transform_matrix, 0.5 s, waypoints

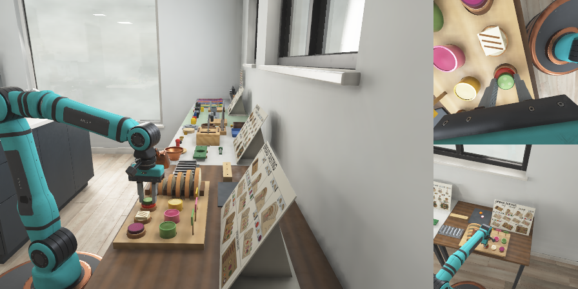R 422 -253 59, 0 0 -100, -90 44 0, 35. Base. Camera 318 -1196 520, 34 90 -27, 94 -35 1
matrix: -0.444 -0.896 -0.003 0.422 -0.896 0.444 0.001 -0.253 0.001 0.003 -1.000 0.059; gripper: 0.035
base: 0.000 0.000 0.000

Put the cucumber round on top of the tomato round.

matrix: -0.444 -0.896 -0.002 0.422 -0.896 0.444 0.001 -0.253 0.000 0.003 -1.000 0.059; gripper: 0.050
